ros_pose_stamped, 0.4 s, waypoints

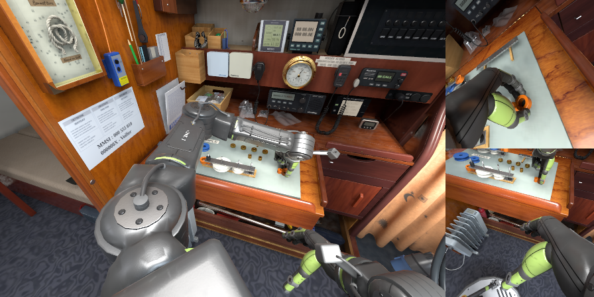R 282 141 63, -42 30 -86, 73 67 -12, 96, tips 15 -12 123, 21 106 124, 4 106 125, -13 107 122, -28 104 102. L 529 372 27, 0 0 -100, -64 -77 1, 25, tips 16 -27 124, 23 -66 125, 6 -68 125, -10 -40 61, -21 -40 55. Base. Head 59 38. Camera 65 77 529, 40 67 -62, 86 -51 0
right_pose: {position: {x: 0.2822, y: 0.1410, z: 0.0633}, orientation: {x: -0.402, y: -0.875, z: -0.051, w: 0.263}}
right_gripper: {position: 0.0960}
right_thumb: {thumb_x: 0.0150, thumb_y: -0.0120, thumb_z: 0.1231}
right_index: {index_x: 0.0211, index_y: 0.1057, index_z: 0.1242}
right_middle: {middle_x: 0.0040, middle_y: 0.1063, middle_z: 0.1253}
right_ring: {ring_x: -0.0125, ring_y: 0.1067, ring_z: 0.1216}
right_little: {little_x: -0.0281, little_y: 0.1044, little_z: 0.1022}
left_pose: {position: {x: 0.5293, y: 0.3718, z: 0.0273}, orientation: {x: 0.940, y: -0.342, z: -0.001, w: 0.003}}
left_gripper: {position: 0.0252}
left_thumb: {thumb_x: 0.0155, thumb_y: -0.0268, thumb_z: 0.1240}
left_index: {index_x: 0.0235, index_y: -0.0664, index_z: 0.1248}
left_middle: {middle_x: 0.0063, middle_y: -0.0676, middle_z: 0.1250}
left_ring: {ring_x: -0.0096, ring_y: -0.0402, ring_z: 0.0611}
left_little: {little_x: -0.0211, little_y: -0.0399, little_z: 0.0553}
base: {forward: 0.0000, left: 0.0000, turn_left: 0.000}
head: {pan: 1.037, tilt: 0.672}

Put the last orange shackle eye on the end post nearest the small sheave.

right_pose: {position: {x: 0.2821, y: 0.1411, z: 0.0633}, orientation: {x: -0.402, y: -0.875, z: -0.051, w: 0.263}}
left_pose: {position: {x: 0.5290, y: 0.3724, z: 0.0419}, orientation: {x: 0.940, y: -0.342, z: -0.001, w: 0.003}}
left_gripper: {position: 0.0102}
left_thumb: {thumb_x: 0.0155, thumb_y: -0.0368, thumb_z: 0.1220}
left_index: {index_x: 0.0229, index_y: -0.0620, index_z: 0.1239}
left_middle: {middle_x: 0.0062, middle_y: -0.0619, middle_z: 0.1232}
left_ring: {ring_x: -0.0096, ring_y: -0.0407, ring_z: 0.0577}
left_little: {little_x: -0.0214, little_y: -0.0412, little_z: 0.0519}
base: {forward: 0.0001, left: -0.0001, turn_left: 0.000}
